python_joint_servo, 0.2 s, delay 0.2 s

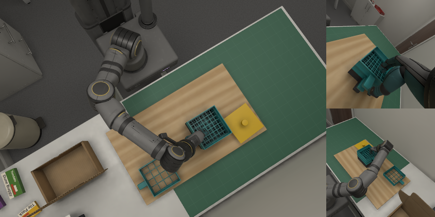R joints -126 -66 -89 76 -32 81 -68, 510 35 147, 1 2 -100, -1 100 2, 56, tips 12 3 105, 18 72 106, 3 72 105. Torso joints 478. Base. Camera 464 -72 1045, -12 7 -99, 52 86 0
arm.servo_j([-2.207, -1.150, -1.557, 1.324, -0.551, 1.408, -1.182])
arm.gripper.move(0.056)
arm.move_thumb(0.012, 0.003, 0.105)
arm.move_index(0.018, 0.072, 0.106)
arm.move_middle(0.003, 0.072, 0.105)
torso.move(0.478)
base.move(0.000, 0.000, 0.000)

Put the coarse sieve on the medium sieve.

arm.servo_j([-2.221, -1.130, -1.544, 1.286, -0.538, 1.443, -1.173])
arm.gripper.move(0.062)
arm.move_thumb(0.013, 0.002, 0.104)
arm.move_index(0.018, 0.076, 0.106)
arm.move_middle(0.003, 0.076, 0.105)
